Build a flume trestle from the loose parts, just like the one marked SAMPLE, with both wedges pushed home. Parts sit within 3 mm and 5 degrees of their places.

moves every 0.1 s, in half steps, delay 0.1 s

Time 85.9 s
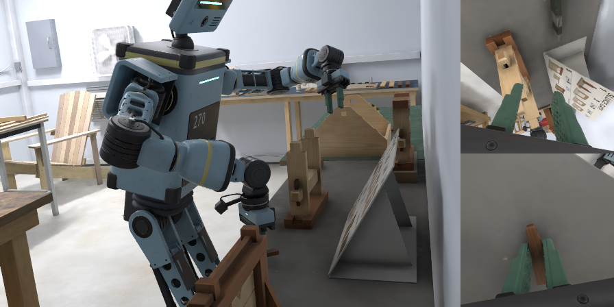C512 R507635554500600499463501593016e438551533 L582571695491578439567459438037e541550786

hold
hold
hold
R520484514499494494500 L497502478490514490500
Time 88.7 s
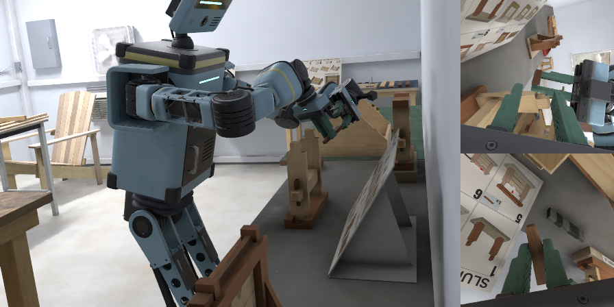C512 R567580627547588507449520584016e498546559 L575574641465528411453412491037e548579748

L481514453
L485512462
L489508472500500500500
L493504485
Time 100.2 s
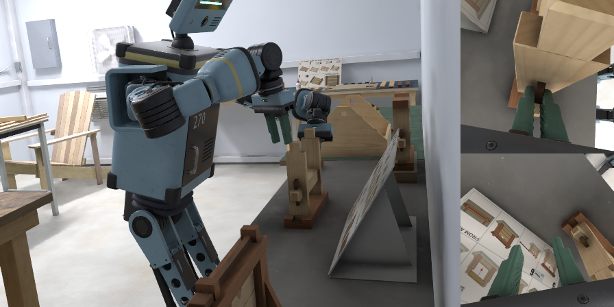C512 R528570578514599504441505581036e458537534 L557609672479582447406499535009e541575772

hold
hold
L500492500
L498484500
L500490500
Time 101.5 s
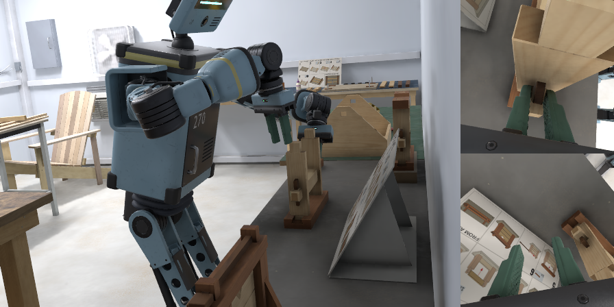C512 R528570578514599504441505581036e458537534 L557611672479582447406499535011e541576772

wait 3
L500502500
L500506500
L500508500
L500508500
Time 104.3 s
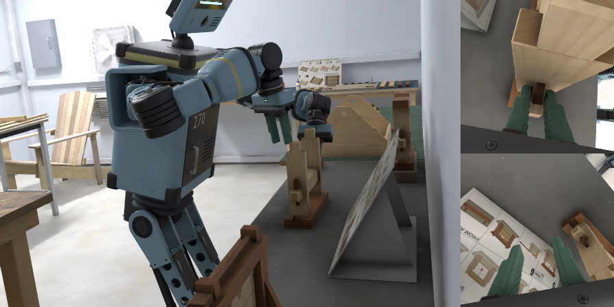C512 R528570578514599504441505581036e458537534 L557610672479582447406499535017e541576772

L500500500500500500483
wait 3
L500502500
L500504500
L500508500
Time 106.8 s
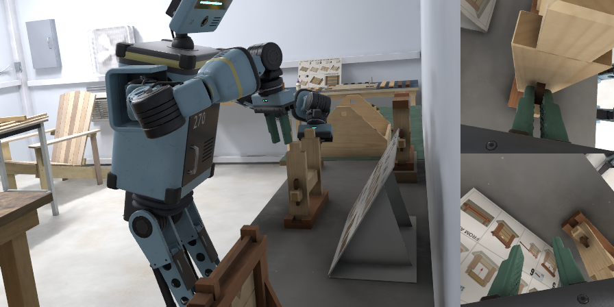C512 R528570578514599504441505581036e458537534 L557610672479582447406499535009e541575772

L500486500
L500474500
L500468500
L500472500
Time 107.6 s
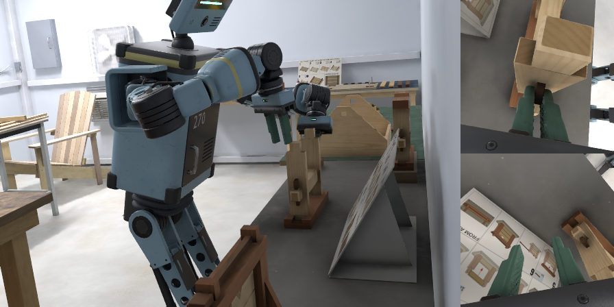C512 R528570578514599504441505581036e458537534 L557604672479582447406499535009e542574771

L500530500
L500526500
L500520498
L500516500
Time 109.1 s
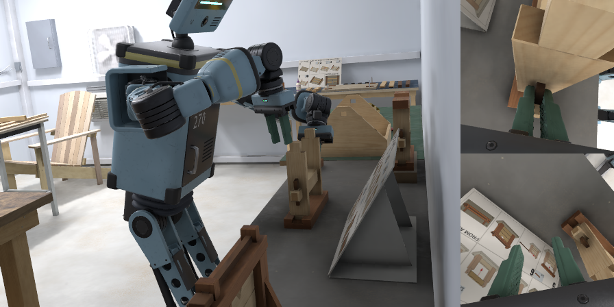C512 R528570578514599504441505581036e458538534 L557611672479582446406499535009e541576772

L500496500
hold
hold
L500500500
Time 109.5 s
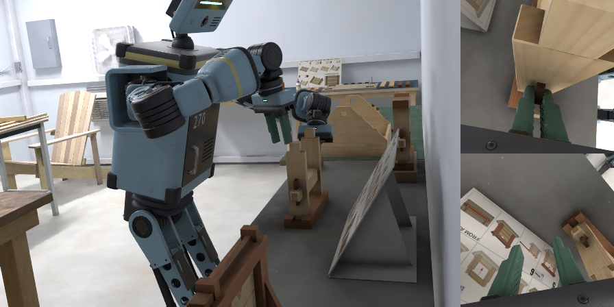C512 R528570578514599504441505581036e458537534 L557610672479582447406499535009e541576771

L500504500
L498506500
L498508500
hold
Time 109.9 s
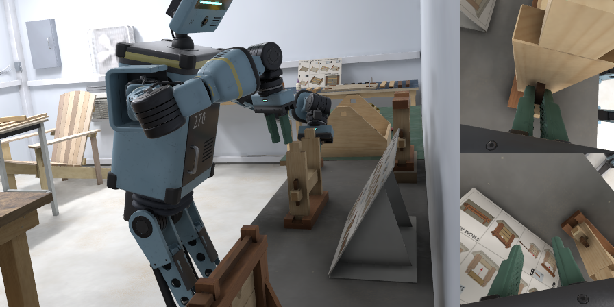C512 R528570578514599504441505581036e458537534 L557611672479582446406499535009e541576772

L500506500502500500523
hold
L500502500
hold
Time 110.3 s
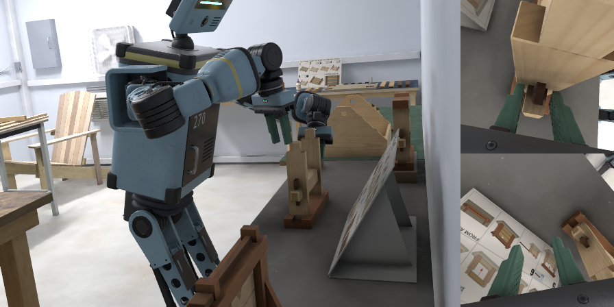C512 R528570578514599504441505581036e458538534 L557612672479582447406499535032e541577772

L501496504
L506480517
L512462532498500500540
L515466540493500497540
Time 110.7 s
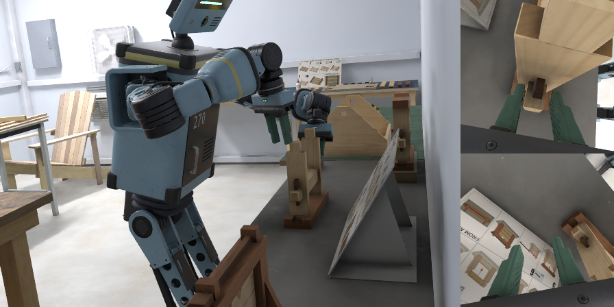C512 R528570578514599504441505581036e458537534 L559607675479582446406499534037e540574775

L516480543488498494540
L518494560477498491529e454478576
L518504580468498487500e432470596
L517512599468498485500e418460599
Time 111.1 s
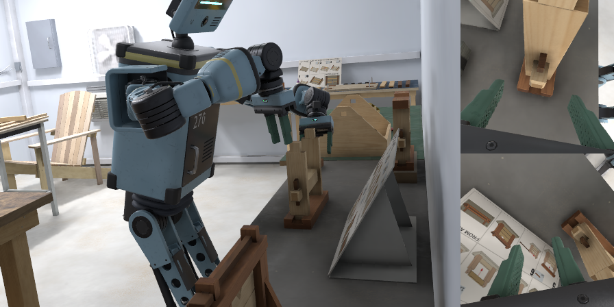C512 R528571578514599504441505581036e458538534 L562605686484575436406509533081e535571785

L514516607470498486500e418446589
L511518612477498489500
L509518613484500491500
L508520613490502494500
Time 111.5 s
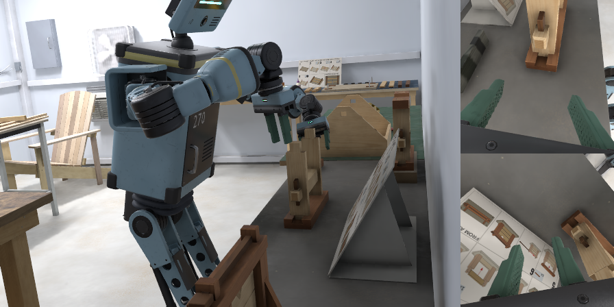C512 R528570578514599504441505581036e458537534 L564608710492563422407523529081e517559804

L508522615497502497500
L506522618504504499500
L506524616511506502500
L506526618518506506500
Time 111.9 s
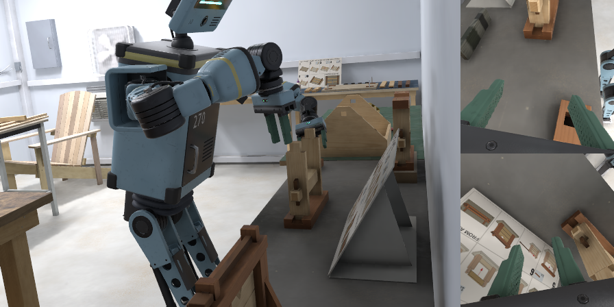C512 R528570578514599504441505581036e458537534 L566613739491563423408525531081e510544811

L508528617525508511500
L508530615530508514500
L508528607532508513500
L507522585530508514500
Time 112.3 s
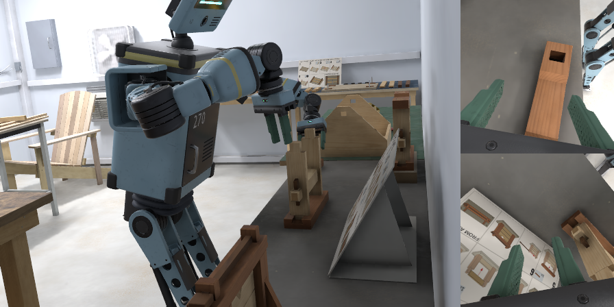C512 R528570578514599504441505581036e458537534 L568619764481576438409510540081e510544811

L507516558525506511500
L502510528516502507500
L502504508
L500502500
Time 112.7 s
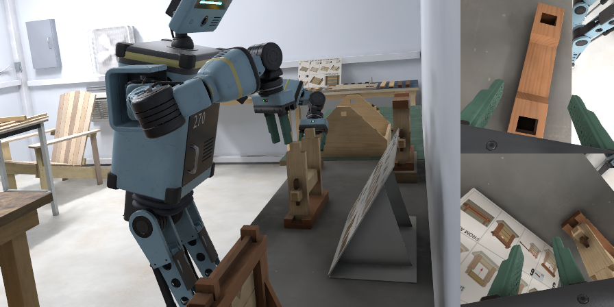C512 R528570578514599504441505581036e458537534 L569621772475582448409500542081e511548810

hold
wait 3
L500502498
hold
hold
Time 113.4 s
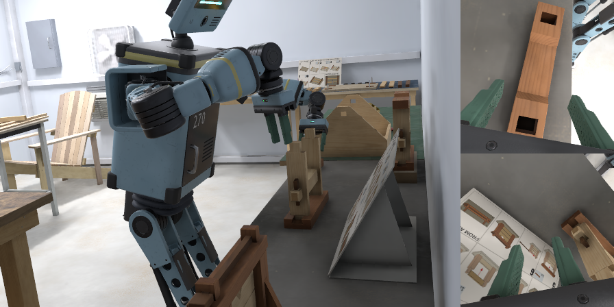C512 R528570578514599504441505581036e458537534 L569622772475582448409500542081e511548810

hold
L494518485500502498500
L487538468
L481550461500502500500
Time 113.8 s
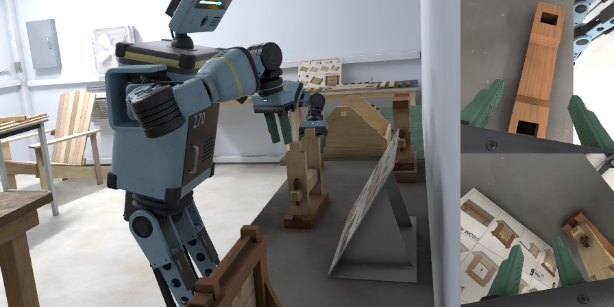C512 R528570578514599504441505581036e458537534 L567626768476582448410500543081e511550809

L480550459
L484548465e503520495
L487544470
L491532479
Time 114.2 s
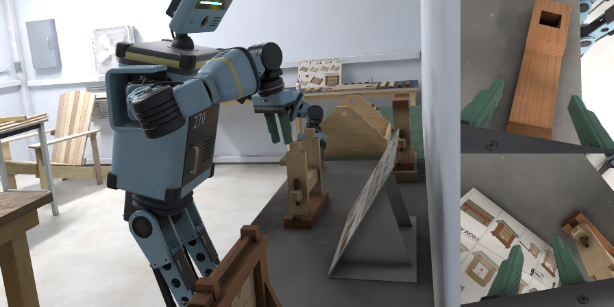C512 R528571578514599504441505581036e458538534 L563636761475582448410500544081e512556808

L495518487
L496510493
hold
hold
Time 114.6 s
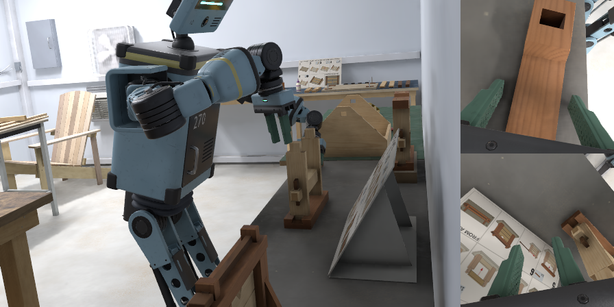C512 R528570578514599504441505581036e458538534 L563639759475582448410500544081e512557808

L500500502500500500461
hold
hold
hold
hold
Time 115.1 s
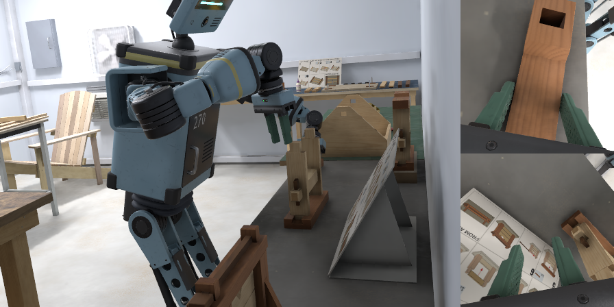C512 R528570578514599504441505581036e458538534 L563639759475582448410500544054e512557808

hold
L500496500
L500480500
L500462500
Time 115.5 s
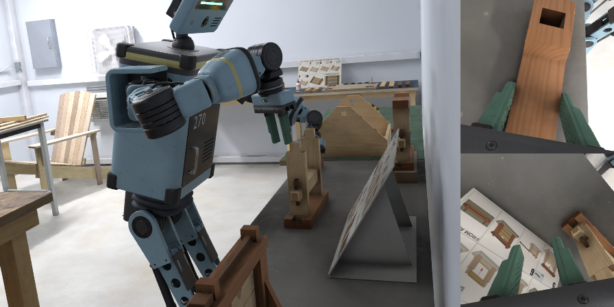C512 R528570578514599504441505581036e458538534 L563637759475582448410500544054e512556808

L500454500
L498456500
L498474500
L500492500
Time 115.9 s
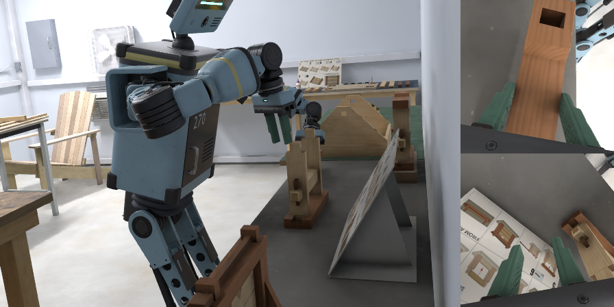C512 R528570578514599504441505581036e458538534 L563629759476582448410501544054e511550810

hold
hold
L509486477500498500500
L519470450502496500500
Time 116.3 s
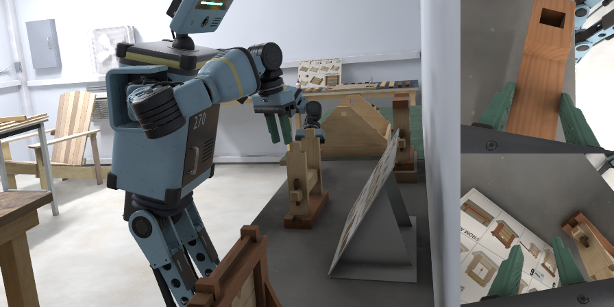C512 R528570578514599504441505581036e458538534 L563628757476582448410500543054e511550809

L530456425502494498500
L538446407500494498500
L541442400500494500500
L542440398502494500500
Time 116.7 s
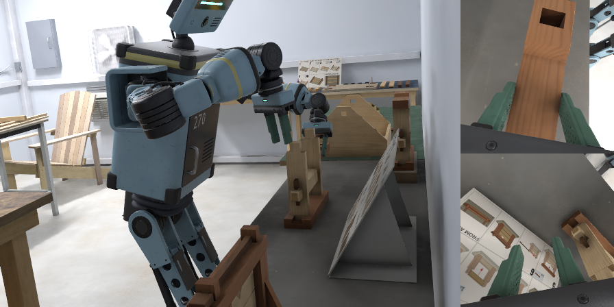C512 R528570578514599504441505581036e458538534 L571617738479583448408501539054e517559804

L538440397500494498500e554538449
L535440395500494498500e559530443
L529438395e561526437
L523442394500498500500e562522430
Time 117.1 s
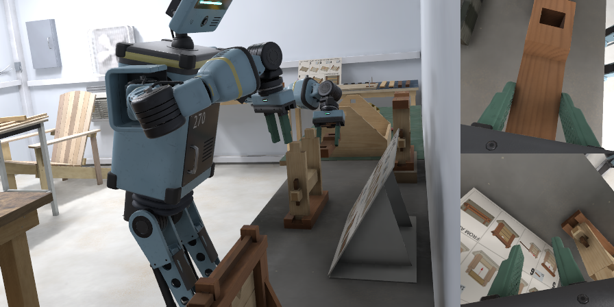C512 R528570578514599504441505581036e458537534 L579606718482583448406501535054e527565796

L519436393
L510440391498498500500
L502440391
L496438392
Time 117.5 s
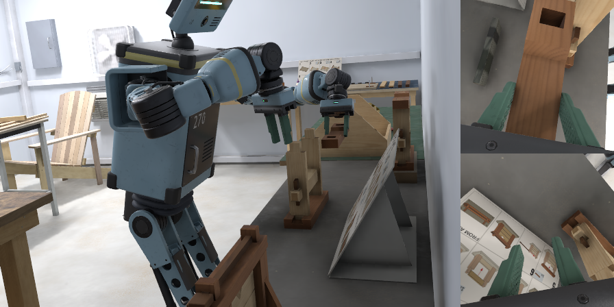C512 R528570578514599504441505581036e458537534 L582591692482583447406501534054e543568775

L491440391
L488442392
L486442393498500500500
L484442395496500501500
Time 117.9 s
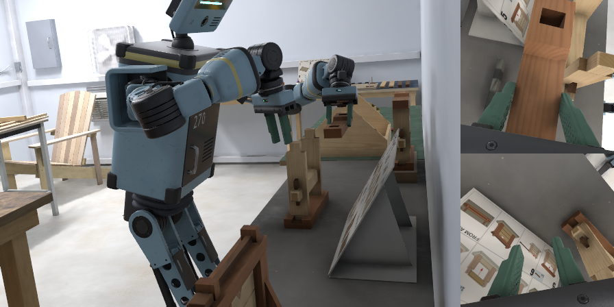C512 R528570578514599504441505581036e458537534 L580578668482583447406501534054e553565755

L484452413
L487464435498502500500
L492480465
L498494490
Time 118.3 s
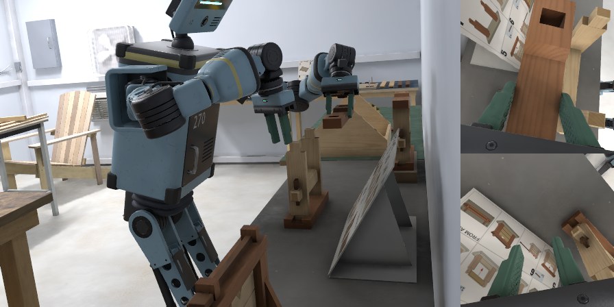C512 R528570578514599504441505581036e458537534 L577570653481582446406501535054e557561742

hold
hold
L473502492
L444506480e497508503
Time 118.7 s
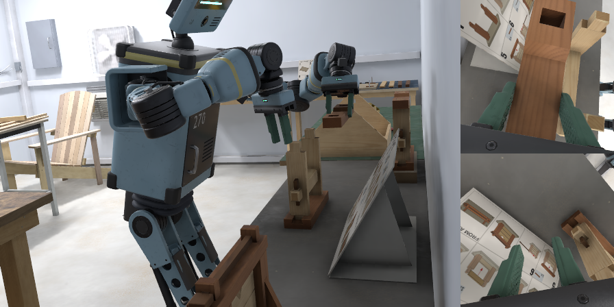C512 R528570578514599504441505581036e458537534 L577570653481582446406501535054e556561742

L427508476
L420506475
L418508474500502502500
L420508475
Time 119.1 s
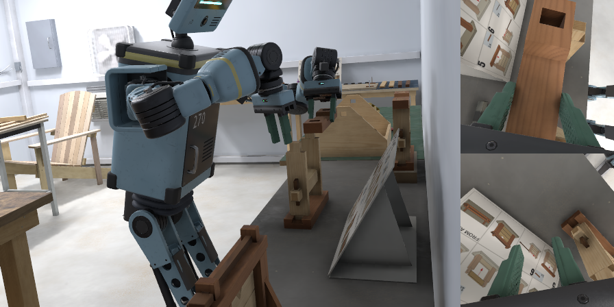C512 R528570578514599504441505581036e458537534 L558572647481582446406501535054e555565741

L434514480
L451518485
L475518491
L491518498
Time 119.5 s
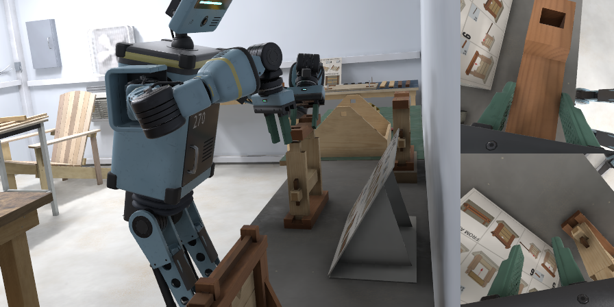C512 R528570578514599504441505581036e458537534 L547576643481582446406501535054e554568739

L500516500
L502514502
hold
L500502500
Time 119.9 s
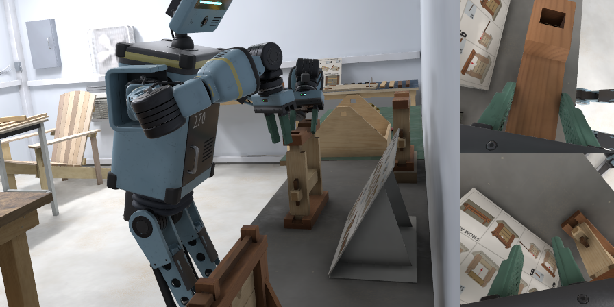C512 R528570578514599504441505581036e458537534 L547579643481582446406501535054e554570740

hold
hold
L500512500
L500526500
L500526500
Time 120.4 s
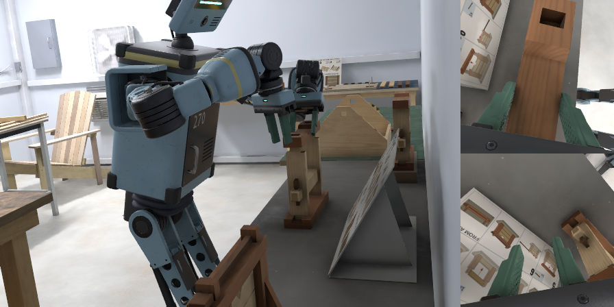C512 R528570578514599504441505581036e458537534 L547582643481582446406501535054e553571740

L500518500
L500514500
L500512500
hold
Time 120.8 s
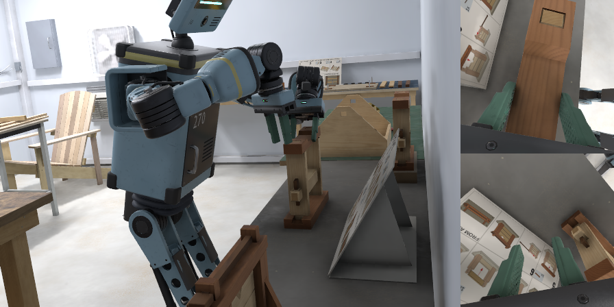C512 R528570578514599504441505581036e458537534 L547585643480582446406501535054e552573741

hold
hold
L500504500500500500525
hold
hold
